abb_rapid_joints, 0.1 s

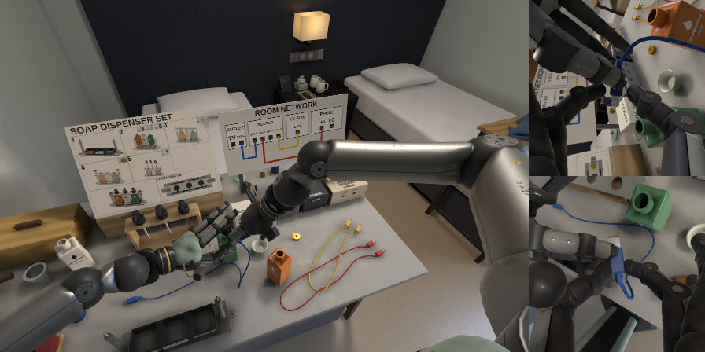R joints 78 51 -90 119 -53 -10 -138, 500 -82 984, 21 49 -85, 38 -84 -39, 8, tips 0 -13 144, 23 78 145, 0 13 146, -23 82 144. L joints 42 43 -71 105 -18 7 63, 510 -59 978, 24 -93 -29, -31 21 -93, 21, tips 0 19 145, 23 -90 139, 0 -19 146, -23 -90 139. Torso joints 808. Base. Camera 134 -27 1540, 70 -24 -68, -33 -95 0
T_ROB_R: MoveAbsJ [78.5,51.1,-90.0,118.7,-52.8,-9.5,-138.1], vmax, fine, tool0;
T_ROB_R: g_MoveTo 7.9;
T_ROB_R: Set_thumb [0.0,-13.0,143.7];
T_ROB_R: Set_index [23.0,78.2,144.9];
T_ROB_R: Set_middle [0.0,12.6,145.7];
T_ROB_R: Set_ring [-23.0,81.8,143.6];
T_ROB_L: MoveAbsJ [41.9,42.7,-71.3,105.0,-18.3,6.7,62.9], vmax, fine, tool0;
T_ROB_L: g_MoveTo 20.6;
T_ROB_L: Set_thumb [0.0,19.5,144.7];
T_ROB_L: Set_index [23.0,-90.5,139.0];
T_ROB_L: Set_middle [0.0,-18.8,145.9];
T_ROB_L: Set_ring [-23.0,-90.5,139.1];
Set_torso [807.8];
Set_base [0.0,0.0,0.0];

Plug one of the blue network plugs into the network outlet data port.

T_ROB_R: g_MoveTo 0.0;
T_ROB_R: Set_thumb [0.0,13.1,127.9];
T_ROB_R: Set_index [23.0,78.9,144.8];
T_ROB_R: Set_middle [0.0,-27.6,118.7];
T_ROB_R: Set_ring [-23.0,79.2,144.4];
T_ROB_L: MoveAbsJ [41.8,43.0,-71.2,105.2,-18.3,6.8,62.9], vmax, fine, tool0;
T_ROB_L: g_MoveTo 22.5;
T_ROB_L: Set_thumb [0.0,20.7,144.6];
T_ROB_L: Set_index [23.0,-97.1,134.4];
T_ROB_L: Set_middle [0.0,-19.3,146.3];
T_ROB_L: Set_ring [-23.0,-97.1,134.4];
Set_base [0.1,-0.1,0.0];
